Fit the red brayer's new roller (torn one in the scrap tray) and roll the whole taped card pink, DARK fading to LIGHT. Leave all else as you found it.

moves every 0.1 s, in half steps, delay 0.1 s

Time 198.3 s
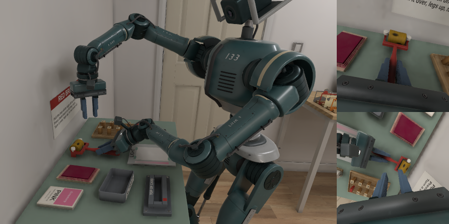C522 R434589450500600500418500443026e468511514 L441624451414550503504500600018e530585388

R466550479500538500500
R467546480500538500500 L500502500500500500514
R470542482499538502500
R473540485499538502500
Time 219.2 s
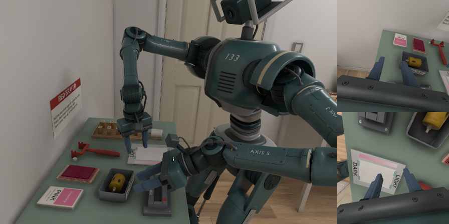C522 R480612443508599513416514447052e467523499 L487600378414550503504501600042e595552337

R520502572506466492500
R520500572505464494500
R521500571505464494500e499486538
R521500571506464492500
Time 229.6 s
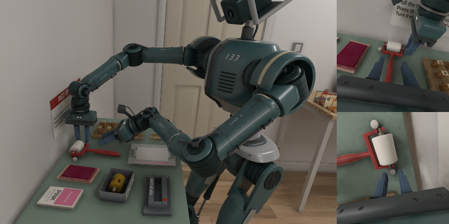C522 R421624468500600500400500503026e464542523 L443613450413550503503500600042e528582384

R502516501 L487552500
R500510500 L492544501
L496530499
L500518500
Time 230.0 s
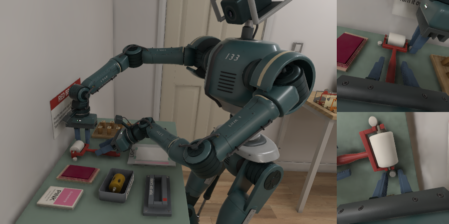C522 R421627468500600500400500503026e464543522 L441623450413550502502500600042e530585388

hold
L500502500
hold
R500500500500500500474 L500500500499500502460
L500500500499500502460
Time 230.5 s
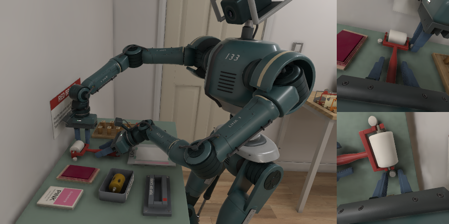C522 R421627468500600500400500503026e464543522 L441625450413550502503500600042e530586388

L500500500500500500460
L500500500501500498467
hold
hold
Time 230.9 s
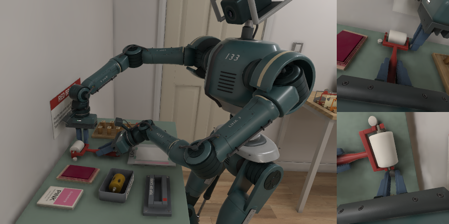C522 R421627468500600500400500503013e464543522 L441625450413550502503500600019e530586388

R500494500
R499482502
R498466499
R500454497
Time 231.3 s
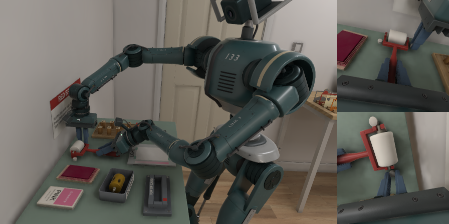C522 R421625468500600500400500503012e464542523 L441625450413550502503500600018e530586388

R501458490
R500474479
R501490472
R499500473 L500502500
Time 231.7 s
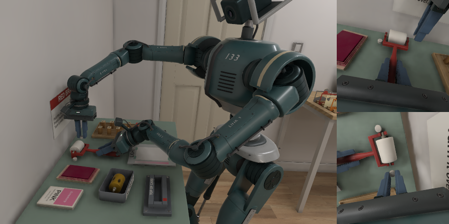C522 R421617466500600500400500503012e463538523 L441625450413550502503500600018e530586388

R499502483
R499502492 L500504500
hold
L500506500
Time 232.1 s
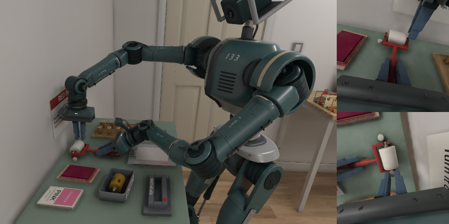C522 R420617462500600500400500503012e463539519 L441625450413550502503500600018e530586388

hold
hold
R500506500
R502510501
R502514501
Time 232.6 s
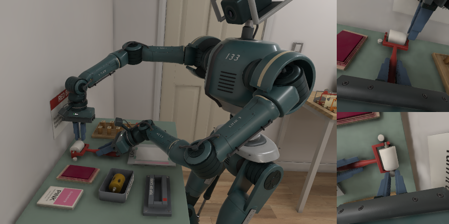C522 R421618462500600500400500503012e463539519 L441625450413550502503500600018e530586388

R499518502
R499520502
R500524500
R499530502
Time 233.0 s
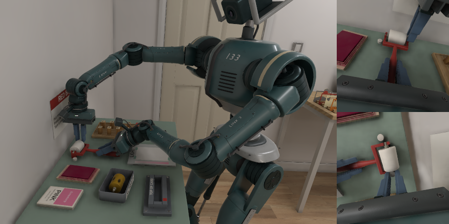C522 R421619462500600499400500503012e463540519 L441625450413550502503500600018e530586389

R499532502
hold
L500506500500500500500
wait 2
R499528502
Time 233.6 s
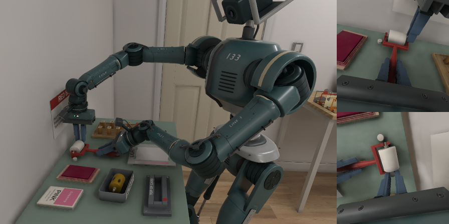C522 R421620462500600499400500503012e463541518 L441625450413549502502500600018e530586389

R499524502
R499518502
R499510502
R499506502
R500502500500500500514
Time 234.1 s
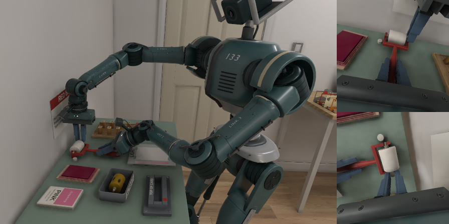C522 R421620462500600500400500503012e463541519 L441625450413549502502500600018e530586389

hold
hold
hold
R499498502
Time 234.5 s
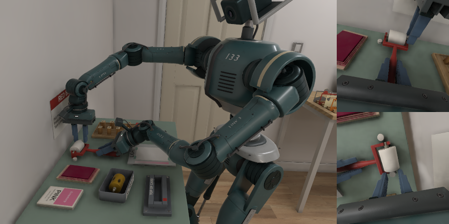C522 R421620462500600499400500503026e463540519 L441625450413549502502500600018e530586389

R498484499
R498470493
R500466469
R505476441
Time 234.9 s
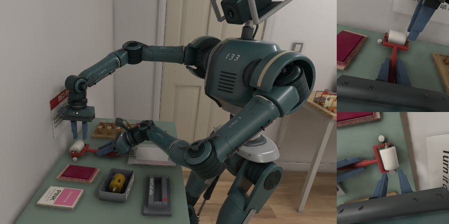C522 R421615460500600499400500503026e463538518 L441625450413549502502500600018e530586389

R505488417502502501500
R504502409
R504524425
R503540450
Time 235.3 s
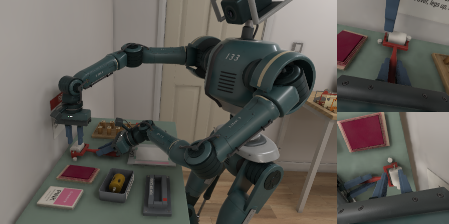C522 R422614444500600500400500503026e464539505 L441625450413549502503500600018e530586389

R501544474
R499538492
R500524500
hold
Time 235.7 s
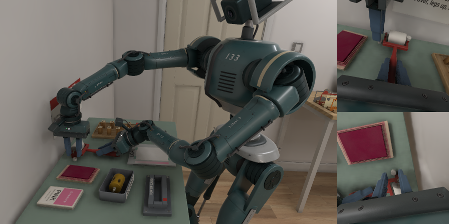C522 R422622439500600500400500504026e467546496 L441625450413549502503500600018e530586389

hold
hold
R497506500
R497510500
R497516500
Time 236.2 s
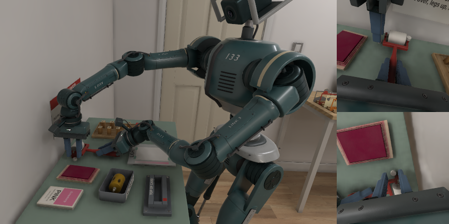C522 R422623439499600500400499504026e467546496 L441625450413549502503500600018e530586389

R497518500
R500518500
R500514500
hold
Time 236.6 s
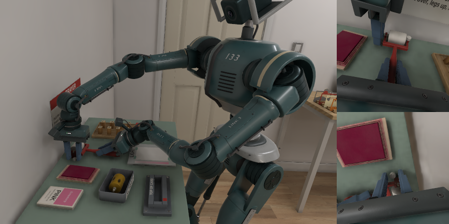C522 R422626439500600500400500503026e468549494 L441625450413549502503500600018e530586389

hold
hold
R500500500500500500474
hold
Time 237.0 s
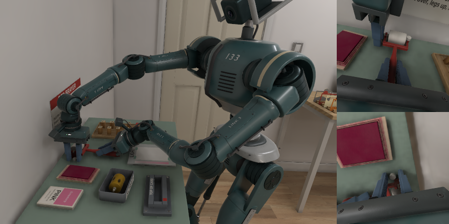C522 R422627440500600500400500503022e468549494 L441625450413549502503500600018e530586389

hold
hold
hold
hold
R498494499
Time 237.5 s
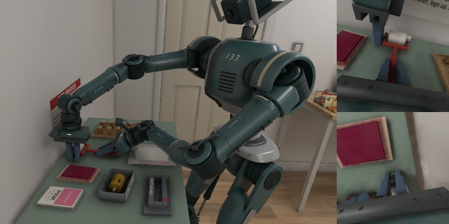C522 R422627440500600500400500504013e468549494 L441625450413549502503500600018e530586389

R498484499
R500470500
R499458502
R496458505
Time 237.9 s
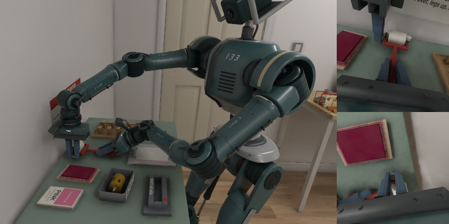C522 R422622440499600500400499504013e467547495 L441625450413549502503500600018e530586389

R492472512
R490488518
R490500518
R491504513
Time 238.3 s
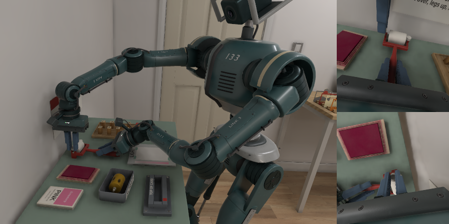C522 R420617442500600500400500504012e466543498 L441625450413549502503500600018e530586389

hold
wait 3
R502504501
R503508500
R503514500
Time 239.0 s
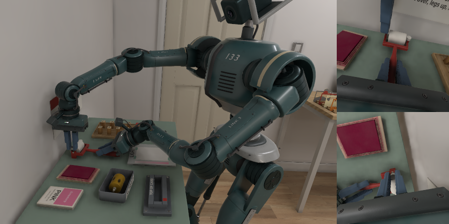C522 R420618443500600500400500503012e466544499 L441625450413549502503500600018e530586389

R501518498
R500520500
R500522500
R500528500
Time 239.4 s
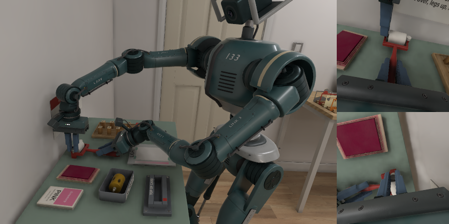C522 R420619443499600500400499504012e466545499 L441625450413549502503500600018e530586389

R500530500
R500530500
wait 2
R500526500
R500522500
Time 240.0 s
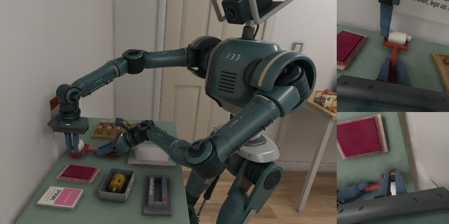C522 R420620443499600500400499504012e466545498 L441625450413549502503500600018e530586389

R500516500
R500508500
R500504500
R500502500498500499514
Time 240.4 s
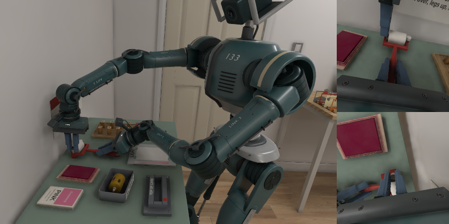C522 R420620443499600500400499504012e466545499 L441625450413549502503500600018e530586388

R500500500
hold
hold
R498498499
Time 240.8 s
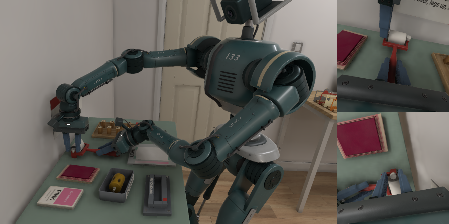C522 R420620443500600500400500504026e466545499 L441625450413549502503500600018e530586388

R500484500
R502470504500500500540e495474512 L500504500
R508462525500500500540e490460539 L500492500
R515464550500500500540 L500476500
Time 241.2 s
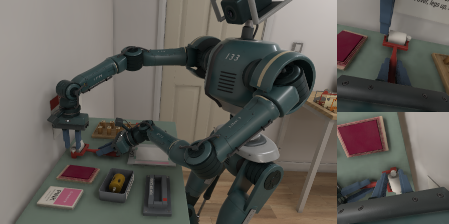C522 R420615444500600500400500503033e465542501 L441625450413549502503500600018e530586388

R524472570500500500540 L500452500502498501500
R529480583500500500540 L502440501504496501500
R532484588501500498540 L503450503511490499500
R531484590501500498540 L505464504520484498500
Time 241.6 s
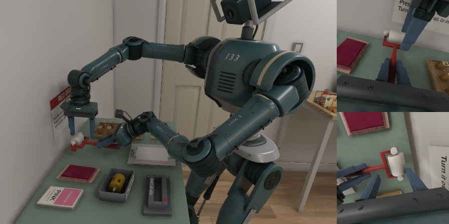C522 R426609462499600500400499504073e464533524 L441614451414550501499496600018e528583387

R532484588501500498537 L506476505527478499500
R531484587 L508480506528476501500
R531486587 L508482506530474499500
R529486586 L508480506530474499500
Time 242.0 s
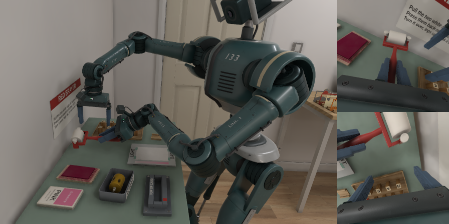C522 R432606478499600500400499503105e466530539 L443610451414551497484479596018e529586389

R527488570 L506480505528476498500
R518490550 L505476504530476499500
R509496526 L506476502530474499500
L505476504530474499500
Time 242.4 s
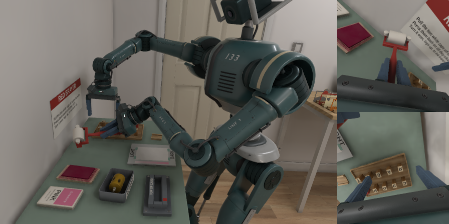C522 R437604492499600500400499504110e473529554 L444605452416553493467459585018e530589394

L503478503528476498500
L503480500527478499500
L501488498516486500500
hold
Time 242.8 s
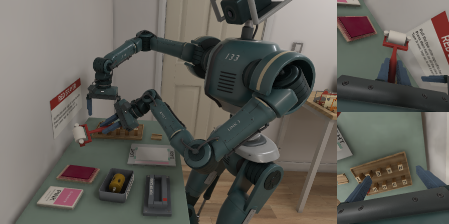C522 R437604492500600500400500503110e473529555 L445601452418556490453443568018e531591399

hold
L500500500500500500500
L500498500503498500500
L500494500513490500500
L500488500523480498500
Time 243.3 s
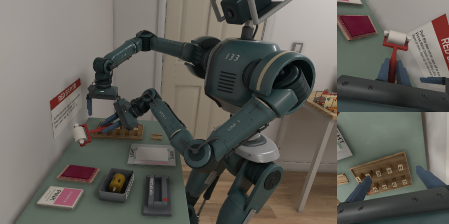C522 R437604492500600500400500504110e473529554 L444601452418556490452442566018e531591400

L500486497528476498500
L500486497530474499500
L500484494530474499500
L499484492528476498500
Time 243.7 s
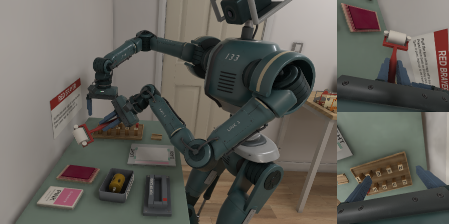C522 R437604492500600500400500504110e473529554 L444598452421560487441431542018e532593406

L498484490528476498500
L498482490530474499500
L498482490530474499500
L498484487527476499500
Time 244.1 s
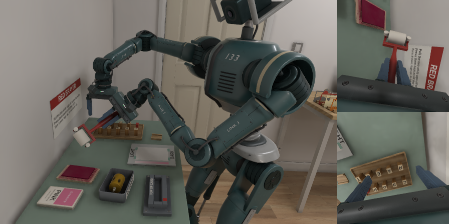C522 R437604492500600500400500504110e473529554 L444595450424563487435426518018e532594409

L497484485527476499500
L497482485530474499500
L497482485530474499500e497496510
L497484482528476498500e490490494
